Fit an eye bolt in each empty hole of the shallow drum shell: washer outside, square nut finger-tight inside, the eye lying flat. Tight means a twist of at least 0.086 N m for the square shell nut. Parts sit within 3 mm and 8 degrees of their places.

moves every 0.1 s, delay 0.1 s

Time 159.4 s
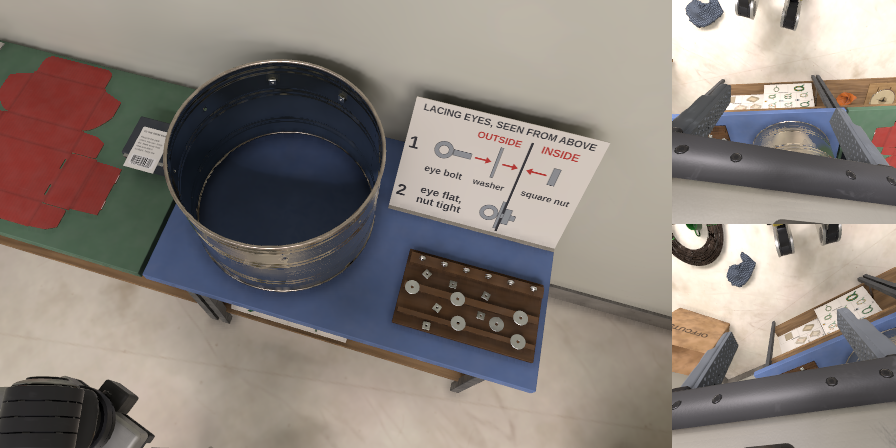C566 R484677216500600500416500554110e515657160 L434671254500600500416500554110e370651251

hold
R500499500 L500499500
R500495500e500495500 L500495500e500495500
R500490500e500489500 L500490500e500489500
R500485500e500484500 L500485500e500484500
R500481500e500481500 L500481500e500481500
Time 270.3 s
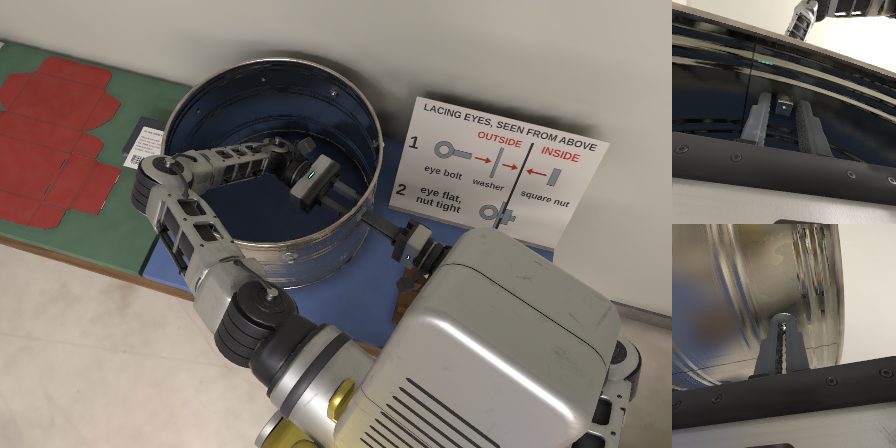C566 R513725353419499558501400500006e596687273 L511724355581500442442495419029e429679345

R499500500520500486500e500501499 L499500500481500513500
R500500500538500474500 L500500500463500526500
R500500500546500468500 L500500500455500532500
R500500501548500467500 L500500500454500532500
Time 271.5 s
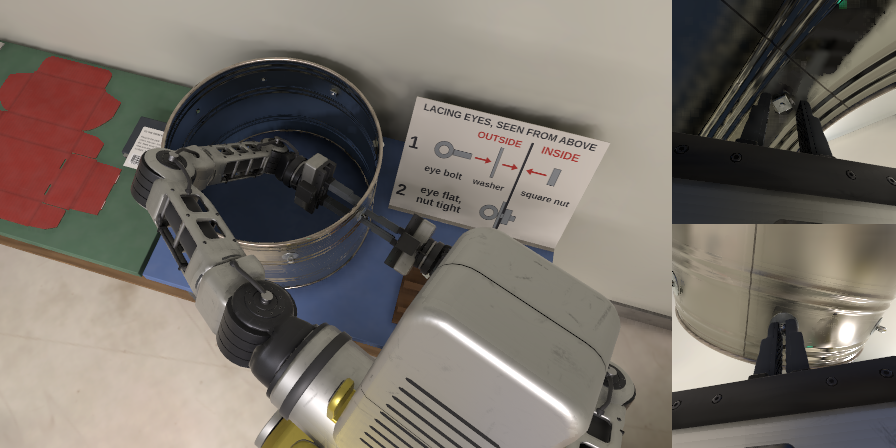C566 R513724353418500558451553431006e597699266 L511724355581500442531415543029e431676346

R500500500547501468500 L500500500454500532500e503496503
R500500500547501467500 L500500500453500533500
R500500500548500467500 L500500500453500533500
R500500500548500467500 L500500500454500532500
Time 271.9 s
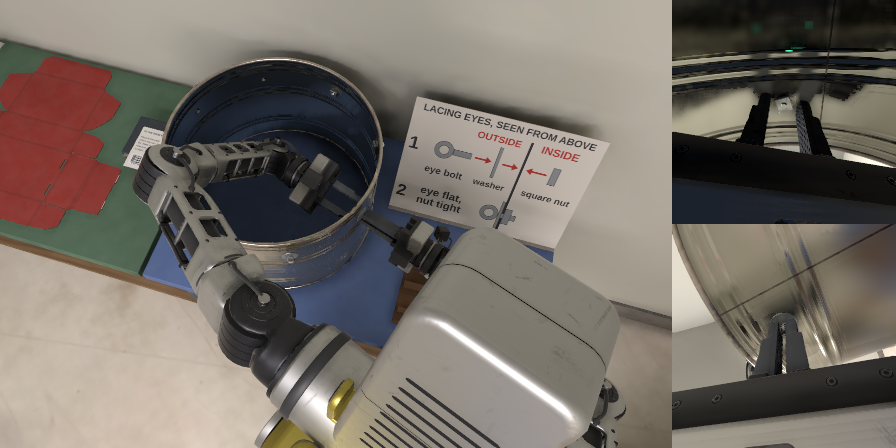C566 R513724353419500558493599490006e596706262 L511724355581500442558485580029e432675347

R499500500547500468500 L500500500454500532500
R500500500544500470500 L500500500457500530500
R500500500527500481500 L500500500473500519500
R500500500509500494500
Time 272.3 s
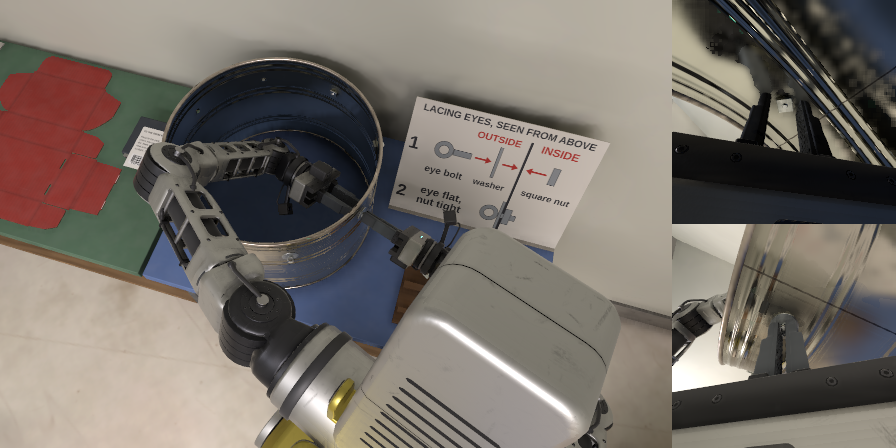C566 R514725353419500558541570558006e593712259 L511724355581500442543568560029e432674348

L500500500499500501500
R500500500500500500500
hold
L500500500500500500471
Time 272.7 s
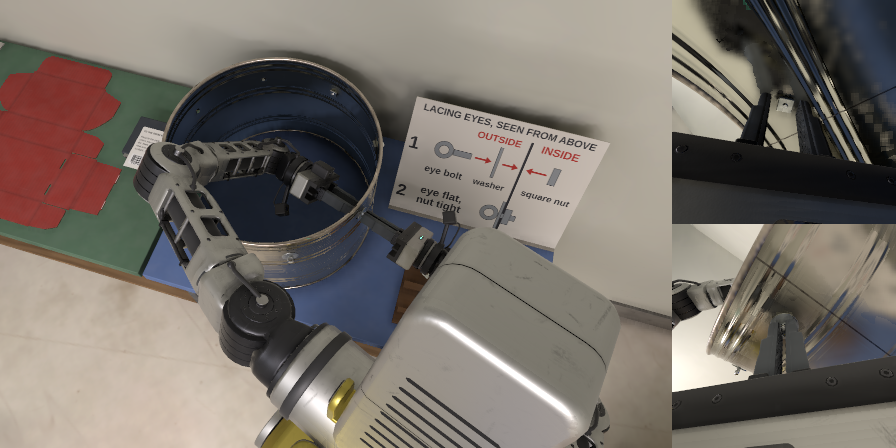C566 R513724353419500558543567561006e592712259 L511724355581500442541571557029e432674348

hold
hold
R500500501
R500500501497500502500e502496502 L500500500502500498500
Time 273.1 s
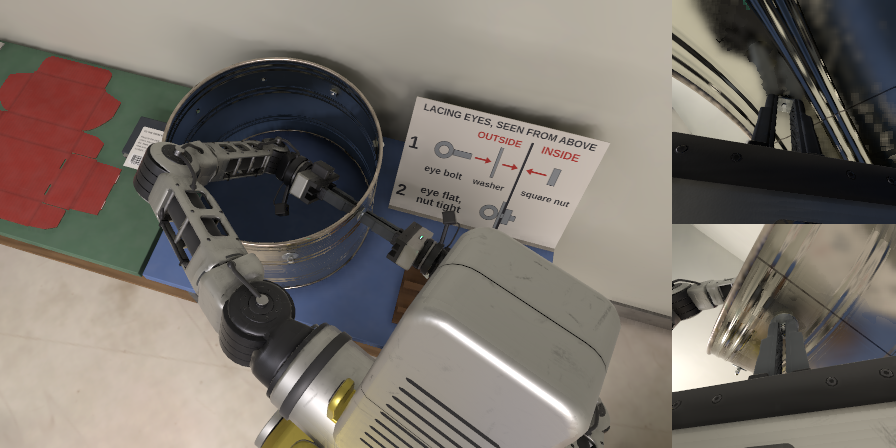C566 R513724353418499558543567561006e592712259 L511724355581500442541571557015e432674348

R500500501480500514500e505492505 L500500500514500490500e501498501
R500500501462500526500 L500500500525500483500
R500500500454500532500 L500500500530500479500
R500500500452500533500 L499500499531500478500
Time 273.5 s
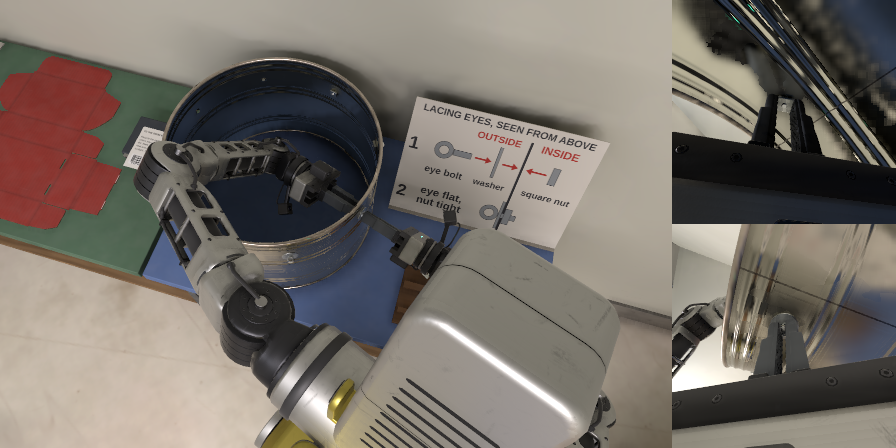C566 R514724353418499558526589538006e594709261 L511724355581500442550552570015e433674348

R500500500452500533500 L500500500531500478500
R500500500452500532500 L500500500531500478500
R500500500453500533500 L500500500531500478500
R499500500453500533500 L500500500531500478500
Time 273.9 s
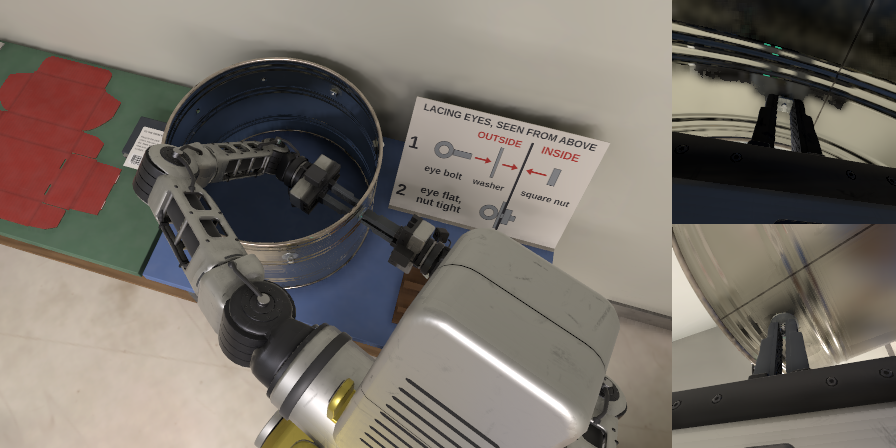C566 R514724353419500558477592467006e596704264 L511724355581500442558496581015e432675347

R499500500453499533500 L500500500531500478500
R499500500453499533500 L500500500531500478500
R499500500453499533500e501483509 L500500500531500478500e500499500
R499500500453499533500 L500499501531500478500
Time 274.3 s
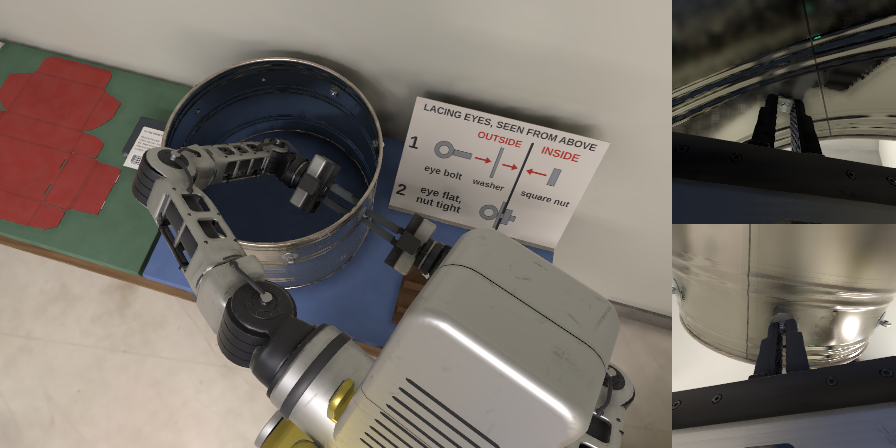C566 R513724353419500558443516420006e597697268 L511724354581501442545436562015e431676347

R500500500452500533500 L500499501531500478500
R499501500452499533500 L500500501531499478500
R499501500453499533500 L500500501531500477500
R499500499453499532500 L500499501531500477500
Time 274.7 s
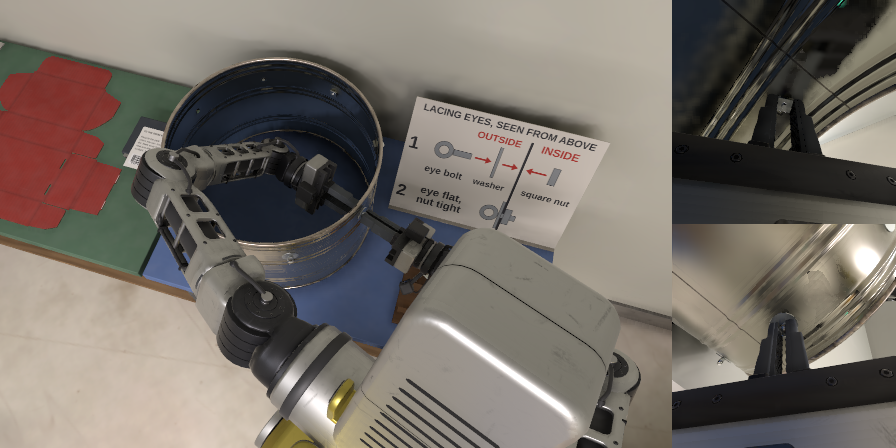C566 R514724353419499558453443433006e597692270 L511724354581501442522407529015e431676346

R499500499452499533500e497484509 L500499501531500478500
R499500499456499531500 L500499501532500478500
R499501499473499519500 L500499501535500475500
R499501499490499506500 L500499501539500471500e501501500
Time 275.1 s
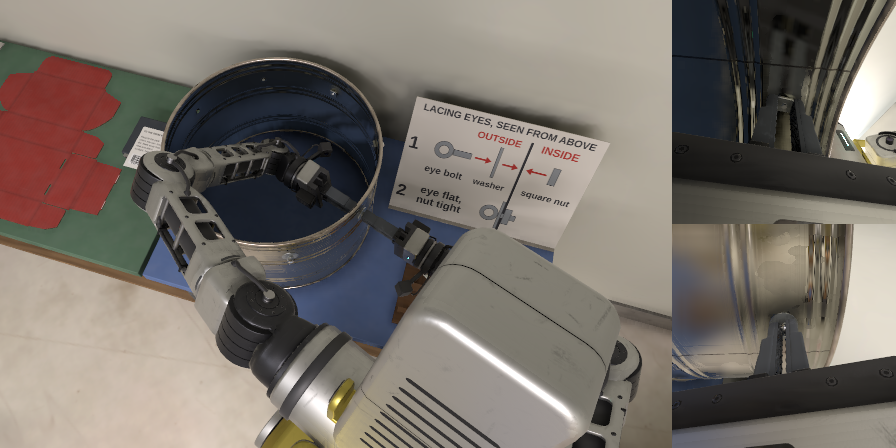C566 R514724353419499558495401491006e596686274 L511724354581501442488402482015e430677346

L500499501541500470500
L500498501542500470500
L500499501542500470500
L500498501542500470500
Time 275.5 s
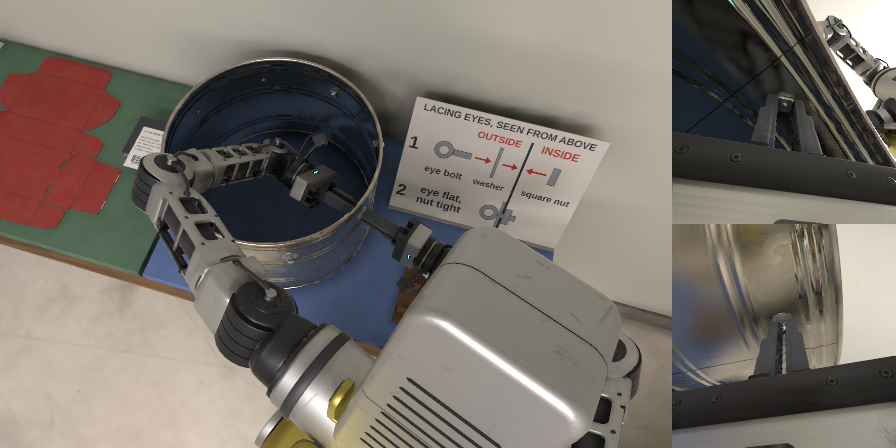C566 R514724353419499558501400500006e596685274 L511724354581501442452443433015e430678345

L500498500542500470500
L500498500541500470500
L500498500537501473500e501500501
L500499500532500477500
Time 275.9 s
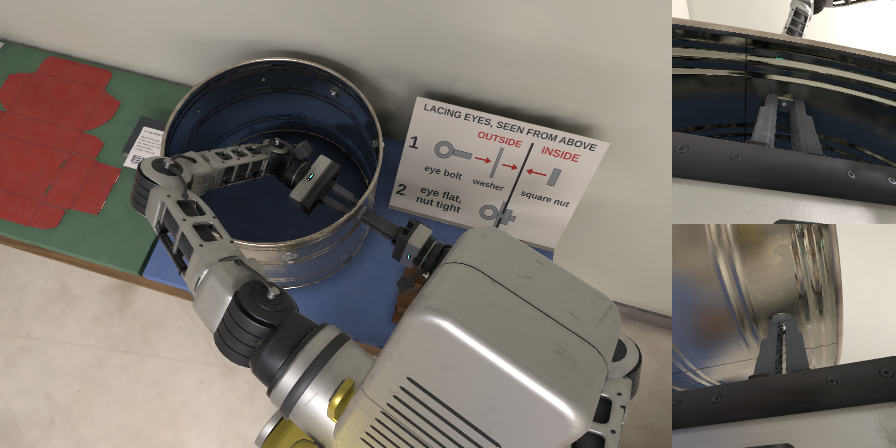C566 R514724353419499558501400500006e596685274 L512724355582500442444524421016e429679345

L500499499525500482500
L501499499518500488500
L501499499510500493500
hold
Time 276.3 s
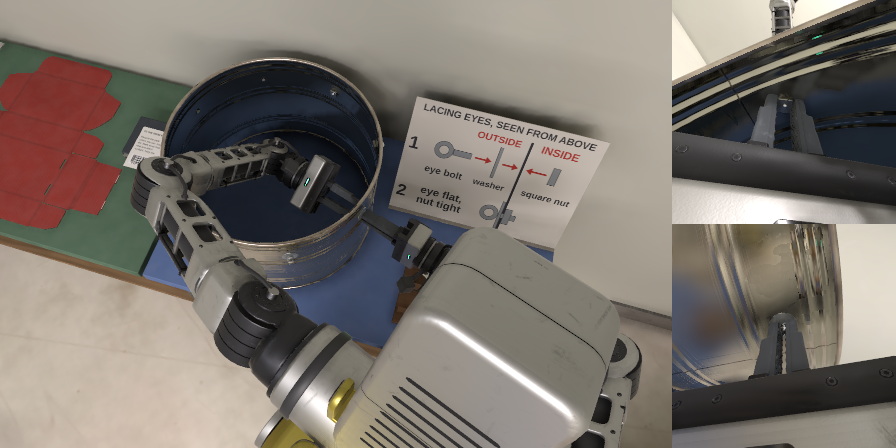C566 R514724353419499558501400500006e596685274 L511724355581500442452558434016e429679344

L501500500
hold
L501500500501500499527
hold
hold
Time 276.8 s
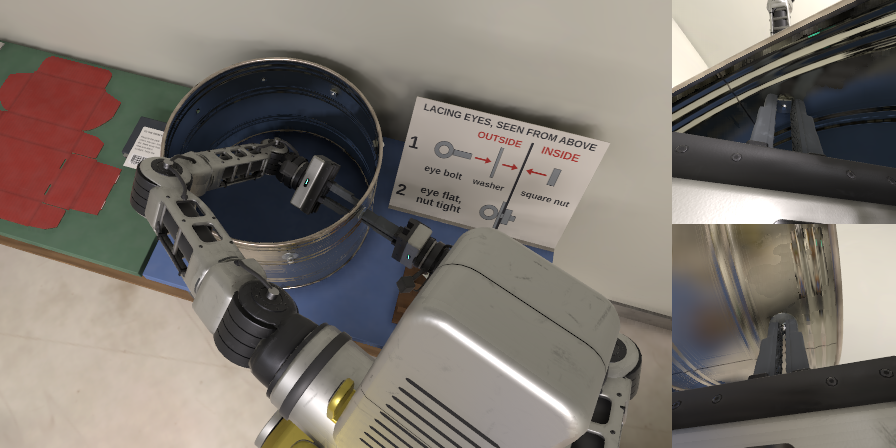C566 R514724353419499558501400500006e596685274 L511724355581500442454560435025e429679344

R499501499
hold
hold
R500500500500500500500
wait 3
R500500500500500500524 L498500501
L494499504
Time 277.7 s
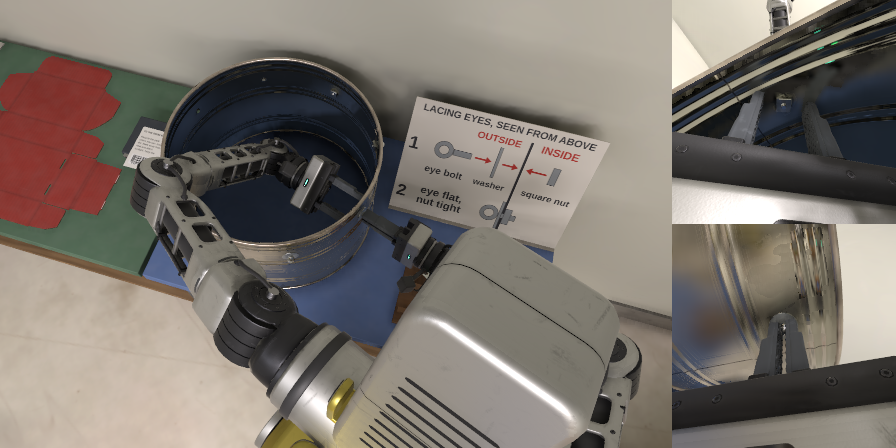C566 R514724353419499558501400500006e596685274 L511724355582500442454561436043e429679344

L489496508497500504500
L486491510494499510500
R500500499 L487482509489498519500
R500501498503500498500 L490472507484497527500
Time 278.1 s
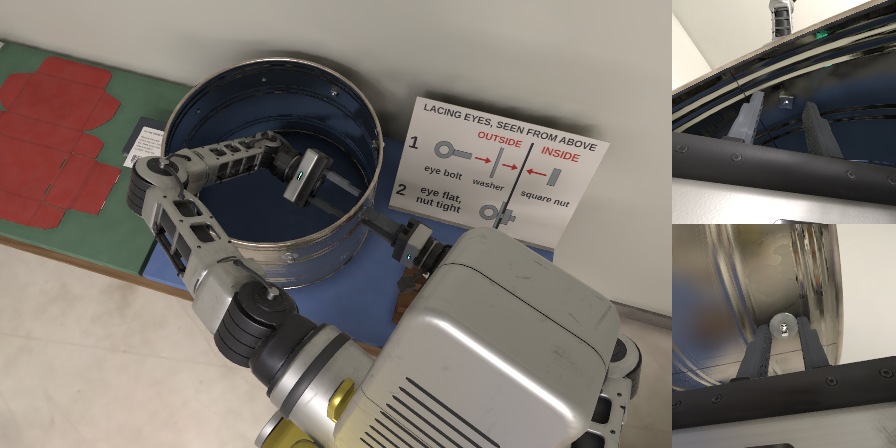C566 R514724353419499558501400500030e596686274 L507721358582505443449552431044e425674343

R500501498515500490500 L493466505481494532500
R500500499527500481500 L494464504480492534500
R500500500534501476500 L492464504479489536500
R500500500537501474500 L488467503478486537500
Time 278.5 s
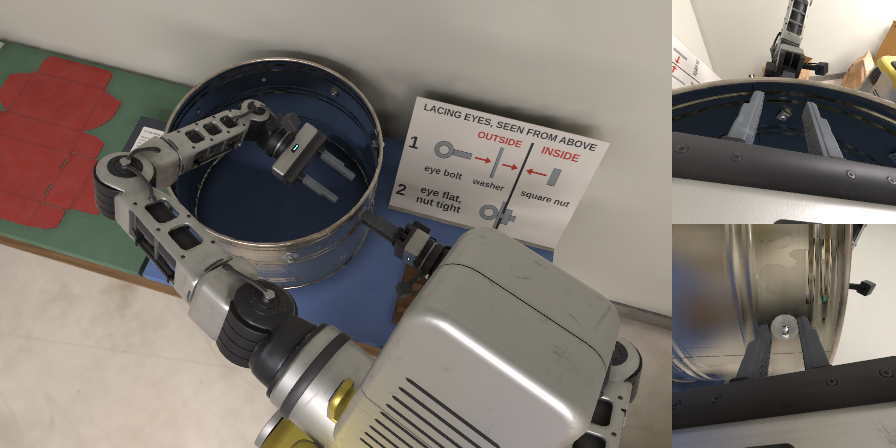C566 R513724353418499558485403479030e597688273 L504708360579526445441510420044e419666338

R500500500537500474500e501508496 L479475502479482537500
R501500500537500474500 L469485500480479537500
R500500500537500474500 L460494499481477536500
R500500500538500474500 L455501498482474534500
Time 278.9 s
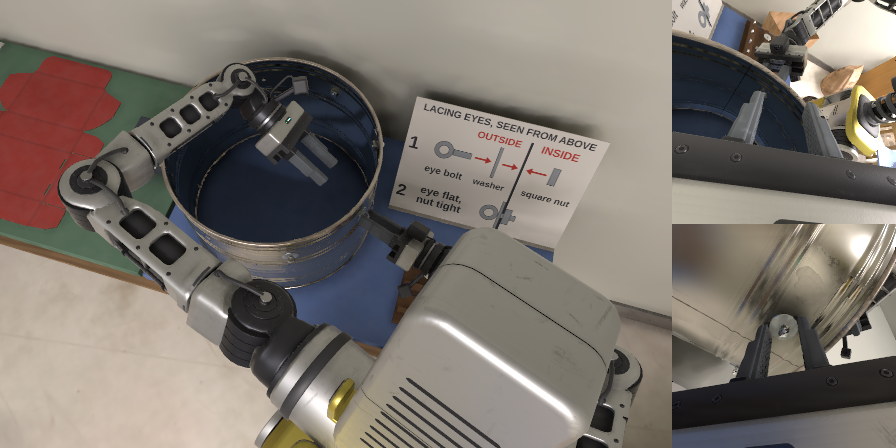C566 R514725353419500558453442434030e598692270 L495697361570554453474458413044e413659330

R500500500538500474500 L452503498484472533500e486483473
R500500500537501474500 L451503498486470532500
R500500500537501474500 L451503498488468530500
R500500500537500474500 L451503498490466529500
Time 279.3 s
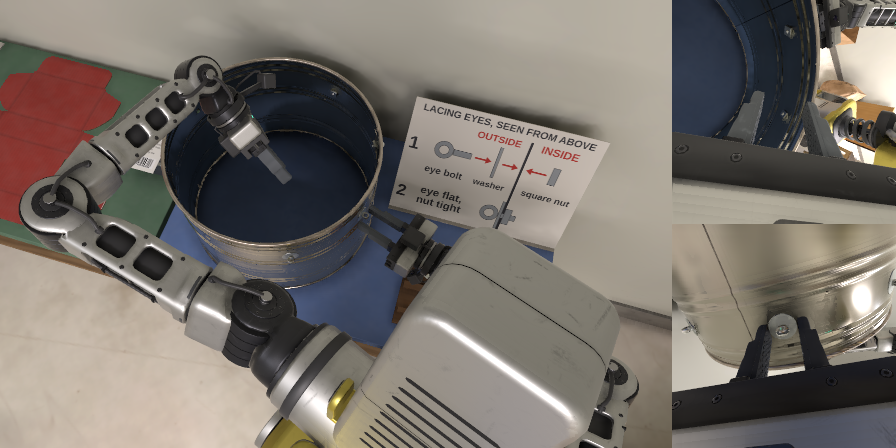C566 R514725353419500559442517420030e598698266 L471698361552578466544441432044e406648316

R500500500537500474500 L451502498493464528500
R500500500537500475500 L451502498495463527500
R500500500537500475500e498508496 L451501498497462525500
R500500500537500474500 L451501499500460523500
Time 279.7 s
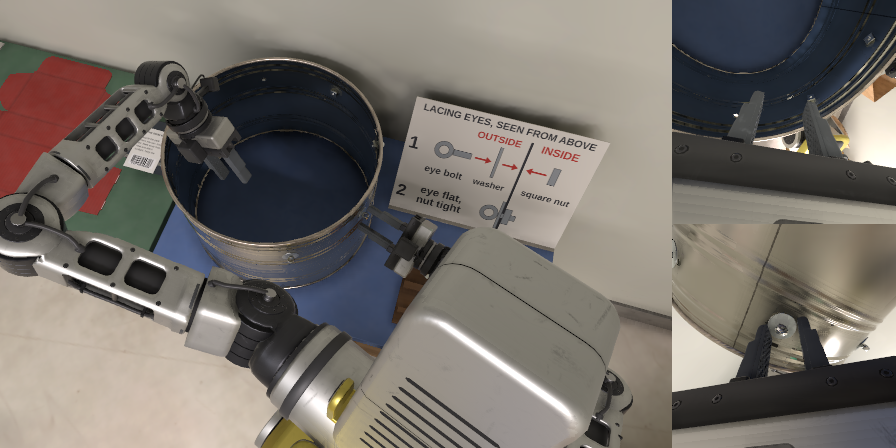C566 R513724353419499558462576447030e597703264 L449699360530593481591466476044e406635303

R500500500538500474500 L451501499502460521500
R500500500537500475500 L453502498504462518500e509476478
R500501500524501483500 L461507498505468515500e507484484
R498500500509501493500 L471514499504476511500e506489493
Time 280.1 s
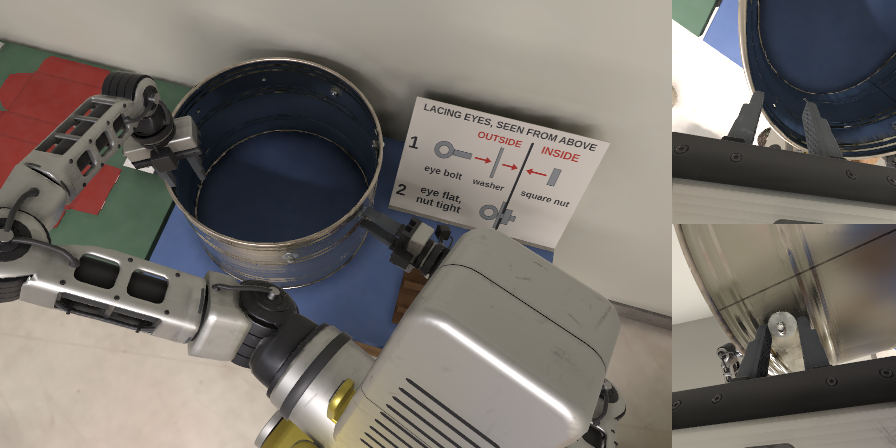C566 R514724353418499558494600492030e596706262 L430699360510599495596492526044e409626295

R498500500 L484521500502486506500
L494525500501495502500
L499522500
L500515500
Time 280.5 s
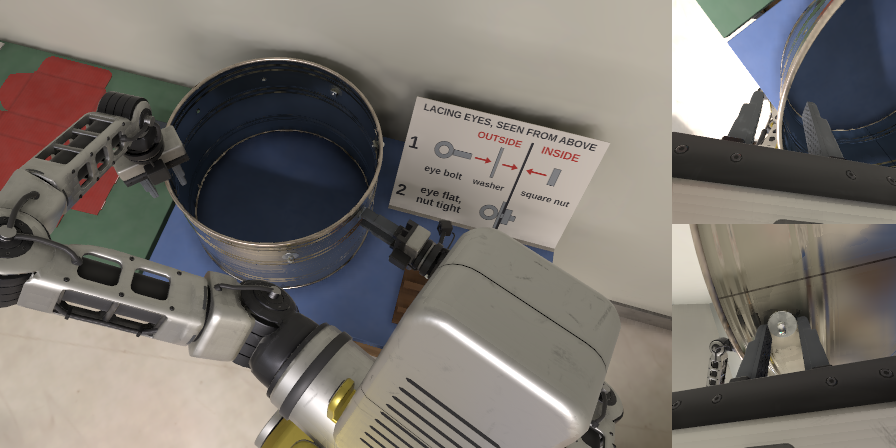C566 R513725353419500559500600501030e595706262 L422708359500600500588500548044e410624295

L500507500
L500502500
hold
hold
R500500500500500500470 L500500500500500500460
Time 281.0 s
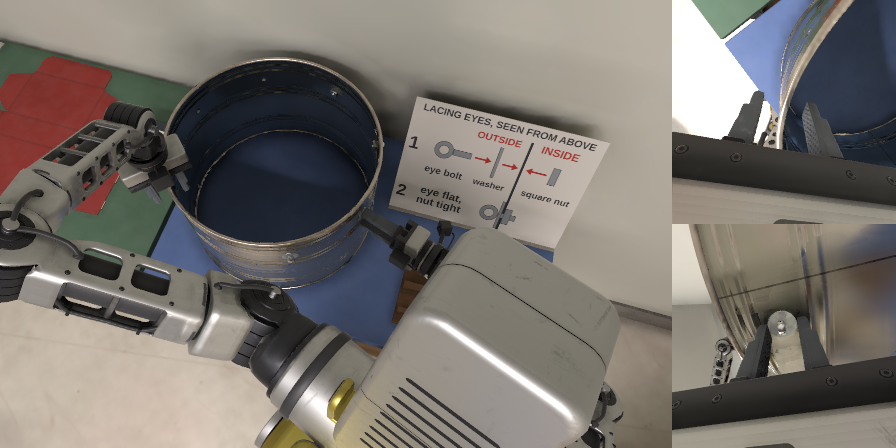C566 R513725353419500558500600500030e595706262 L422712359500600500588500548044e410625296

L500500500500500500460
L500500500500500500460
L500500500500500500489
hold
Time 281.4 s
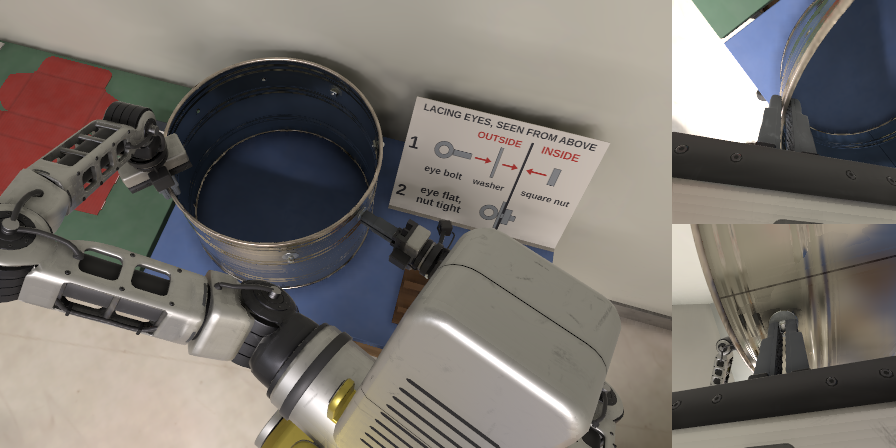C566 R513724353419500558500600500006e595706262 L422712359500600500587500549008e410625296

hold
R499502498 L498500502500503501500
R495501492 L495500508500506501500
R489501484499501500500 L492500516500511500500
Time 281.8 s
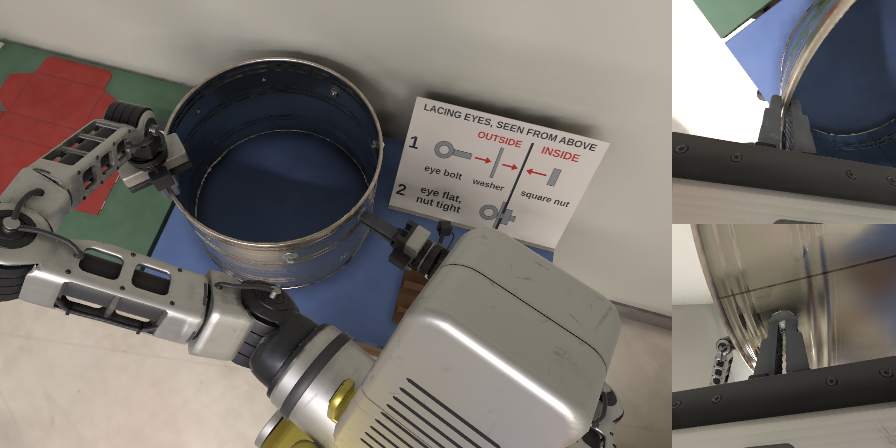C566 R513724352419500559500600500006e595706262 L422712360500600499588500548008e410625296

R482501477 L489500525501516500500
R477501473500500500500 L489500531502519500500
R474502472 L491500533501520500500
R472501473499499500500 L494499533501520500500
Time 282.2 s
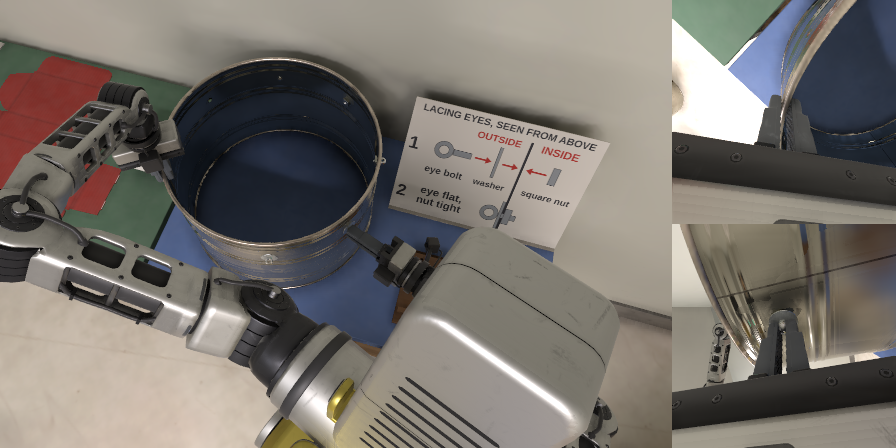C566 R505724344421500562500600500006e595712257 L417712370499600499596501529007e408629303

R470502476 L496499534501520499500
R467501478500500501500 L498498533501520500500
R466501480 L501498532501520500500
R464501481500499500500 L503498532501520500500
